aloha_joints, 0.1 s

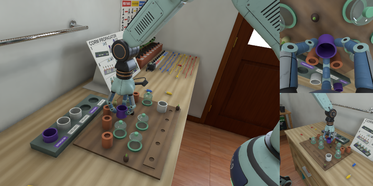R joints 8 40 95 1 38 -111, 515 -79 66, 0 0 -100, -20 98 0, 41, tips 0 -29 146, 24 14 146, -25 14 146. Torso joints 292. Base. Camera 279 454 481, 26 -83 -49, -93 -35 11
[0.145, 0.704, 1.662, 0.019, 0.663, -1.931, 0.29, 0.000, -0.029, 0.146, 0.024, 0.014, 0.146, -0.025, 0.014, 0.146, 0.292, 0.000, 0.000, 0.000]

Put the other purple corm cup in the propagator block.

[0.143, 0.679, 1.633, 0.017, 0.720, -1.928, 0.18, 0.000, -0.020, 0.144, 0.015, 0.008, 0.142, -0.014, 0.008, 0.142, 0.292, 0.000, 0.000, 0.000]
